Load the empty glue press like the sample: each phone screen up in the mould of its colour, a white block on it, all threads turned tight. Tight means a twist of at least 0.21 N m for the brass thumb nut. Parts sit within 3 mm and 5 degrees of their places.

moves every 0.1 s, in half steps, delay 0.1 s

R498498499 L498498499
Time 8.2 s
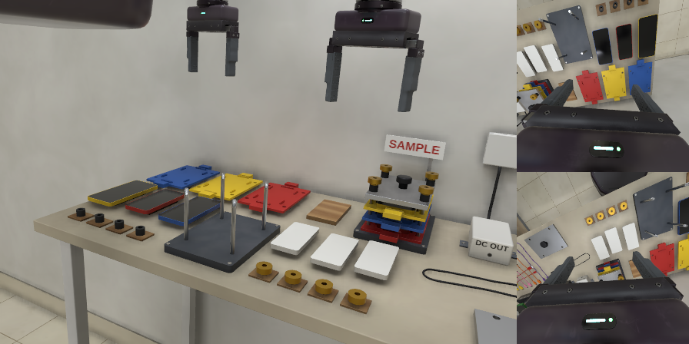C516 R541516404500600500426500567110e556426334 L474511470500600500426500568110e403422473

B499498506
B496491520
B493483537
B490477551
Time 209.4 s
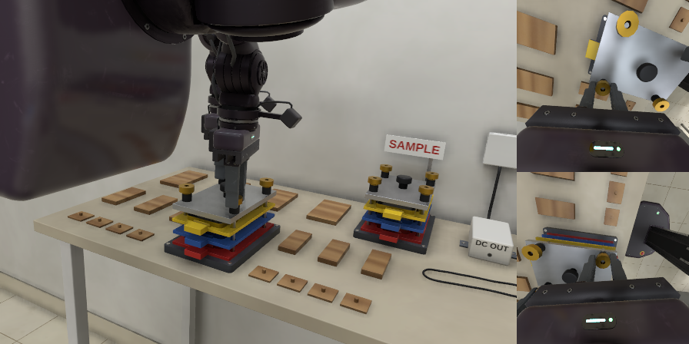C516 R493562413500600500477500403026e552465378 L484562452500600500477500403026e420452442

hold
hold
R498500496500528500500e496492502 L500498497500528500500e499510504
R498500496500550500500e494486501 L500498497500550500500
R498500496500536500500 L500498497500536500500e500506503
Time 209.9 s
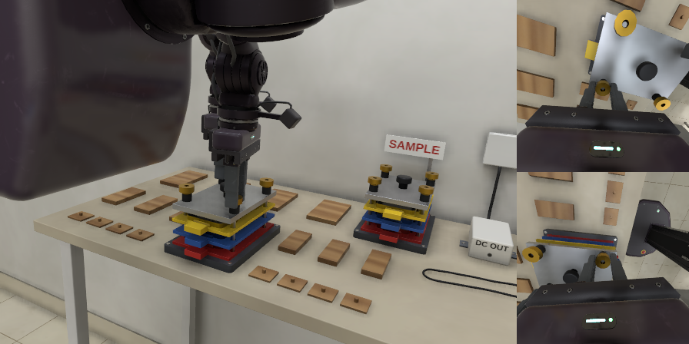C516 R493562413500600500469500405027e552464378 L484562452500600500469500405027e420453443

L498498499500514500500
hold
hold
hold
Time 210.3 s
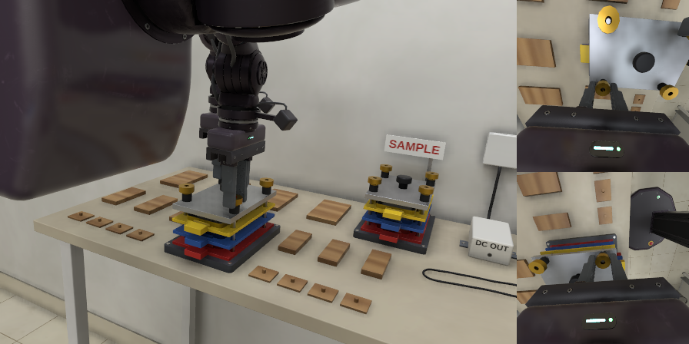C516 R493562413500600500454500411027e551463378 L484562452500600500454500411027e420454443

hold
hold
hold
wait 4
R498498496500526500500 L498498499501526498500
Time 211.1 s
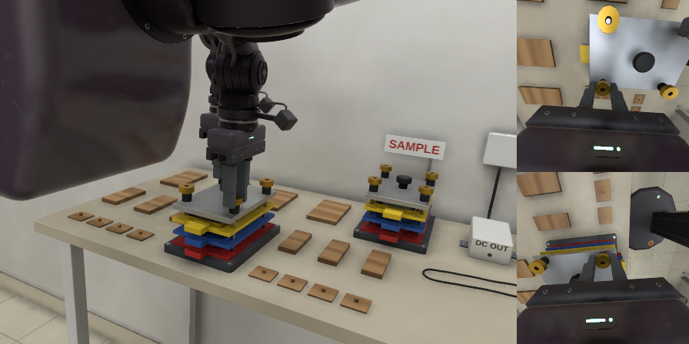C516 R493562413500600500454500411027e551463378 L484562452500600500454500411027e420454443

R498498496500548500500 L498498499501548498500
R498500496500536500500 L498498499500536500500e506502499
hold
hold
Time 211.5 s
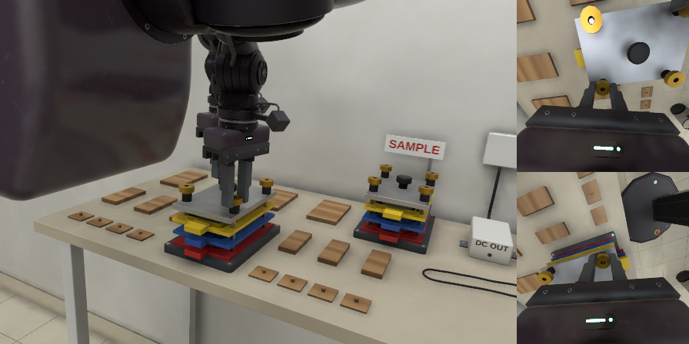C516 R493562413500600501435501424026e552465378 L484562452500600500435500424026e420453442

hold
R498500499
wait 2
R498500499500526500500 L498498499500526500500e503506502
R498500499500548500500e496496502 L498498499500550500500e502508504
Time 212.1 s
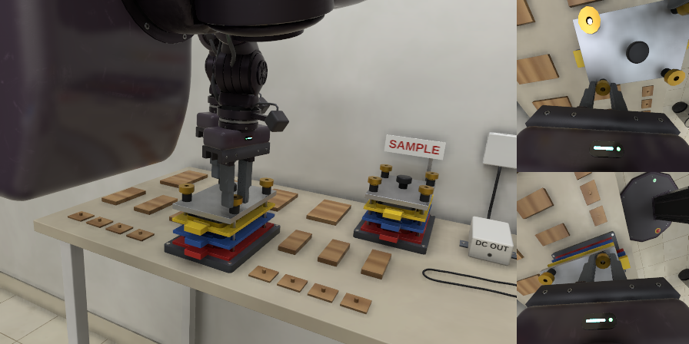C516 R493562413500600500434500425026e552465378 L484562452500600500434500424026e420453443

R498498499500534500500 L498500499500534500500
L500500497
L500500497500506500500
hold
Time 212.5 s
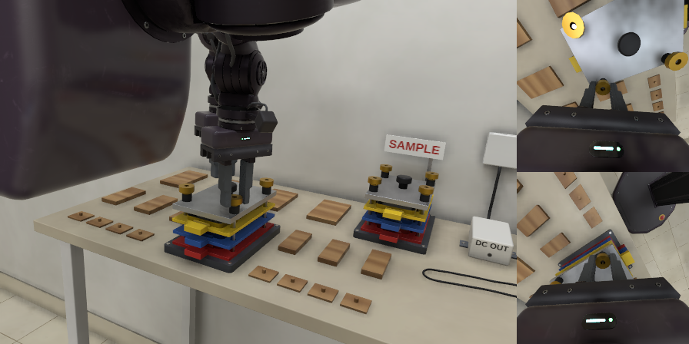C516 R493562413500600500419500441026e552464378 L484562452500600500419500441026e419454443

hold
hold
hold
hold
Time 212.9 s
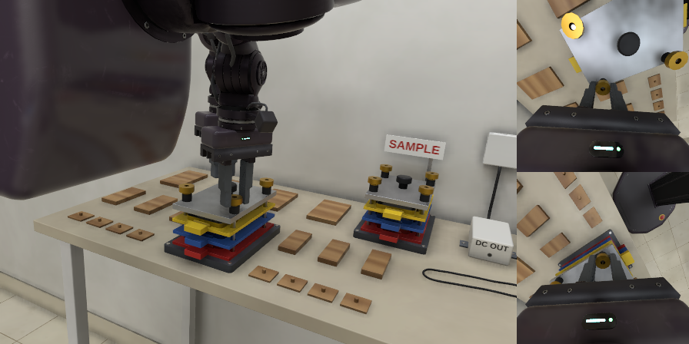C516 R493562413500600500419500441026e552464378 L484562452500600500419500442026e419453443

hold
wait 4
R498498499500530500500 L500500497500528500500
R498498499500552500500 L500500497500550500500
R500498500500536500500 L498498499500536500500
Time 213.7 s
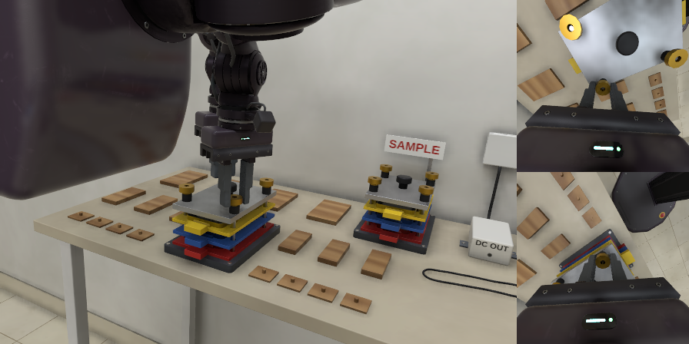C516 R493562413500600500414500449027e552465378 L484562452500600500414500449027e420453443

L498498499500514500500
R500498500500504500500
hold
hold
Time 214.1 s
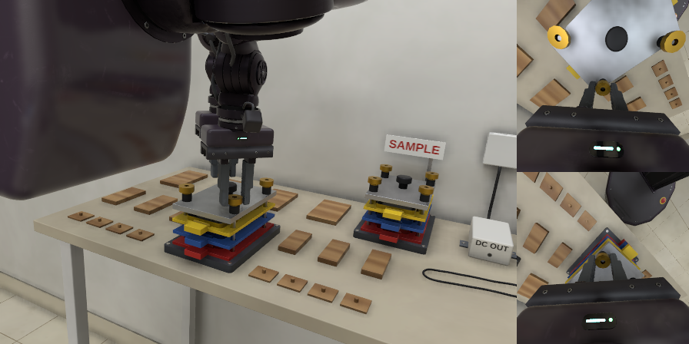C516 R493562413500600500407500463027e552466378 L484562452500600500407500463027e420452442

hold
hold
hold
hold
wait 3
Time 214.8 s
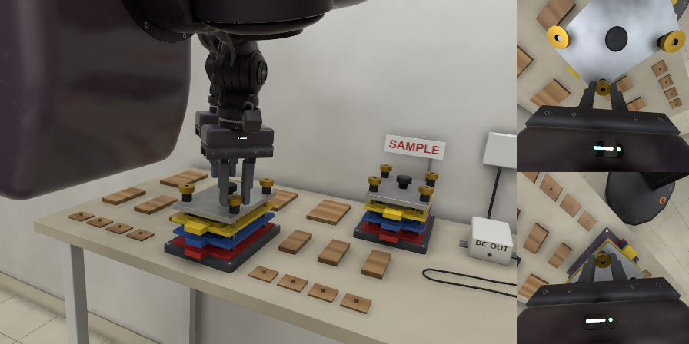C516 R493562413500600500407500463027e552466378 L484562452500600500407500463027e420452442

hold
hold
hold
hold
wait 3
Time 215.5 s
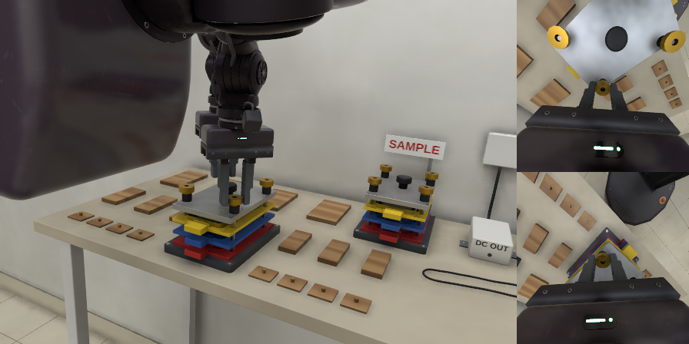C516 R493562413500600500407500463027e552466378 L484562452500600500407500463027e420452442

hold
hold
hold
hold
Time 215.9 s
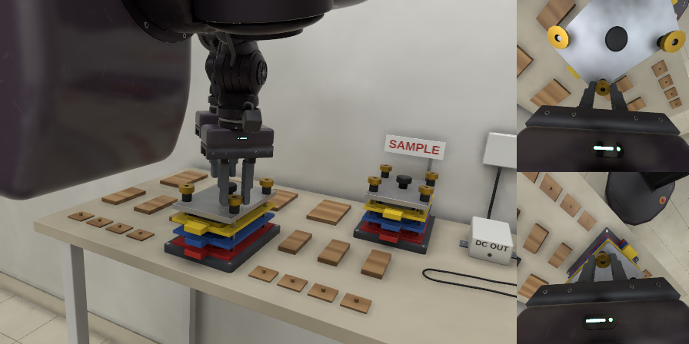C516 R493562413500600500407500463027e552466378 L484562452500600500407500463027e420452442

hold
hold
hold
R500498497501500498516 L498498499501500498516
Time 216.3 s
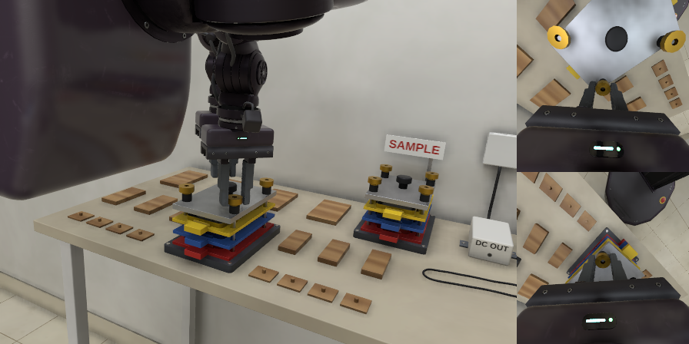C516 R493562413500600500407500463027e552466378 L484562452500600500407500463027e420452442

R500498497501502498500 L498498499501502498500
R500498497500504500500 L498498499500504500500
hold
R498500499
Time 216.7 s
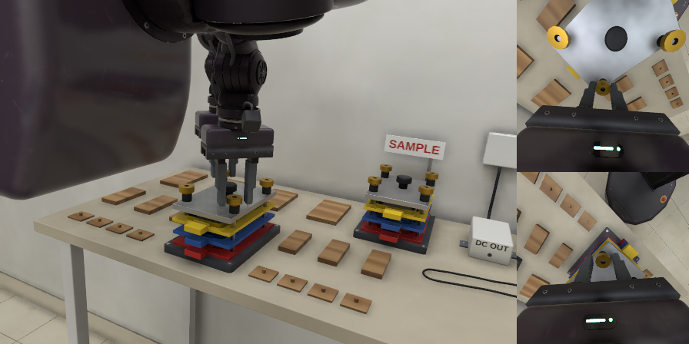C516 R493562413500600500406500465043e552466378 L484562452500600500407500464027e420452442

L497500498500502500500
R498496499500502500500e494490501 L498496496
R500482497e494472495 L500482497
R500466497e492460491 L498468499
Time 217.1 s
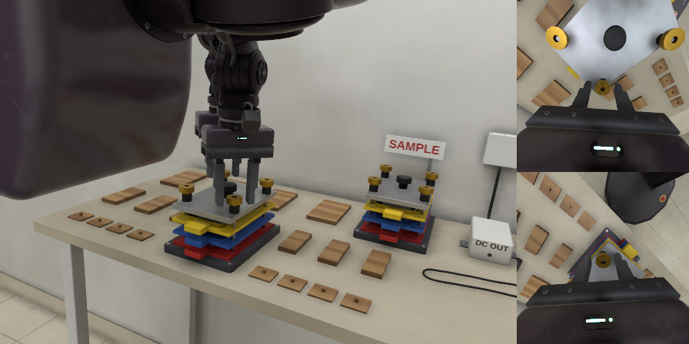C516 R493562413500600500406500466043e552465378 L484561452500600500406500465043e420451442

R502454497e496458485 L494452498
R508444496500500500537e505462476 L488442499500500500537
R528436493e507450460 L470436503
R547434490e516450445 L449434505
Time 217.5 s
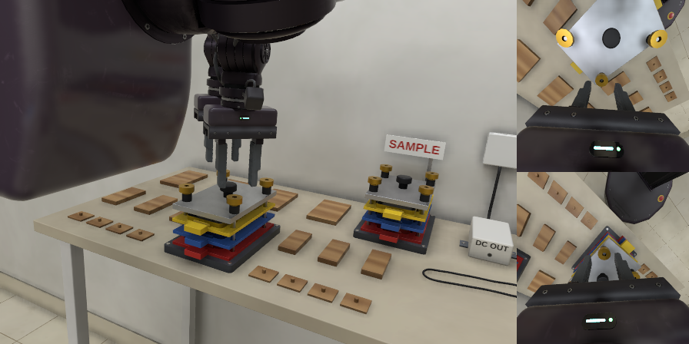C516 R494552413500600500406500466043e552456374 L483552452500600500406500465043e417446440

R564442488 L432442507
R574454485e530476433 L423456510
R572464487e518470436 L427466511
R560470490e513480450 L438470509
